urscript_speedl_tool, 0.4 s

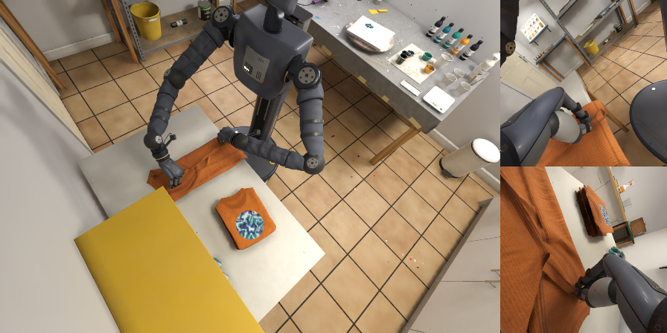R -215 1002 401, -14 93 -35, 88 -5 -47, 0, tips 16 39 125, 22 51 126, 4 48 126, -12 47 121, -27 50 110. L 13 1010 661, -10 98 14, 56 17 -81, 0, tips 15 -37 125, 21 -50 126, 8 -50 126, -13 -47 122, -28 -49 109. Base. Camera 1040, 12 89 45, 99 -13 0

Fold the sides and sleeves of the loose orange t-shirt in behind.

speedl(in_tool([0.019, 0.001, 0.000, -0.07, 0.04, 0.02]), a=5) # right
rq_move(254) # right
set_thumb([0.000, 0.000, 0.000]) # right
set_index([0.000, 0.000, 0.000]) # right
set_middle([0.000, 0.000, 0.000]) # right
set_ring([0.000, 0.000, 0.000]) # right
set_little([0.000, 0.000, 0.000]) # right
speedl(in_tool([0.013, 0.001, 0.005, -0.14, 0.01, -0.02]), a=5) # left
rq_move(255) # left
set_thumb([0.000, 0.000, 0.000]) # left
set_index([0.000, 0.000, 0.000]) # left
set_middle([0.000, 0.000, 0.000]) # left
set_ring([0.000, 0.000, 0.000]) # left
set_little([0.000, 0.000, 0.000]) # left
set_base([0.000, 0.000, 0.000])
